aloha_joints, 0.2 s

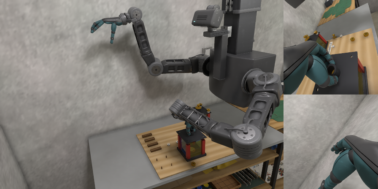R joints 88 13 -9 81 10 -94 8, 666 -286 709, 59 -6 -80, 80 -7 59, 96, tips 15 -12 123, 21 106 124, 4 106 125, -13 107 122. L joints 68 36 -83 116 107 -79 -73, 301 29 160, 0 -2 -100, 85 52 -1, 28, tips 15 -25 124, 24 -68 125, 7 -69 125, -11 -43 56. Torso joints 357. Base. Camera 808 879 830, -25 -88 -39, -94 31 -10
[1.190, 0.627, -1.449, 2.030, 1.868, -1.377, -1.266, 0.30, 0.015, -0.025, 0.124, 0.024, -0.068, 0.125, 0.007, -0.069, 0.125, -0.011, -0.043, 0.056, 1.539, 0.232, -0.165, 1.409, 0.182, -1.643, 0.135, 1.00, 0.015, -0.012, 0.123, 0.021, 0.106, 0.124, 0.004, 0.106, 0.125, -0.013, 0.107, 0.122, 0.357, 0.000, 0.000, 0.000]

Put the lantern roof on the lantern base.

[1.186, 0.626, -1.452, 2.027, 1.863, -1.375, -1.270, 0.14, 0.017, -0.044, 0.119, 0.023, -0.060, 0.123, 0.006, -0.059, 0.122, -0.011, -0.043, 0.055, 1.539, 0.232, -0.165, 1.409, 0.182, -1.642, 0.135, 1.00, 0.015, -0.012, 0.123, 0.021, 0.106, 0.124, 0.004, 0.106, 0.125, -0.013, 0.107, 0.122, 0.357, 0.000, 0.000, 0.000]
